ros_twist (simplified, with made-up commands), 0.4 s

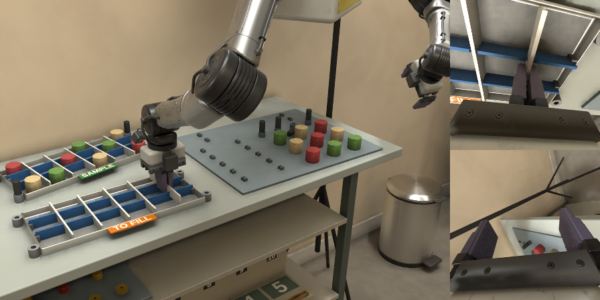R -250 -231 159, 37 -62 -69, -49 50 -71, 94. L 234 399 36, 0 0 -100, -52 -86 0, 3. Base. Camera -386 1356 644, 39 -82 -42, -90 -43 0

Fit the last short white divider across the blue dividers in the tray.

right_twist: {linear: {x: 0.000, y: 0.000, z: 0.000}, angular: {x: 0.00, y: 0.00, z: 0.00}}
right_gripper: {position: 0.094}
left_twist: {linear: {x: 0.000, y: -0.001, z: -0.024}, angular: {x: 0.00, y: 0.00, z: 0.00}}
left_gripper: {position: 0.000}
cmd_vel: {linear: {x: 0.000, y: 0.000}, angular: {z: 0.000}}
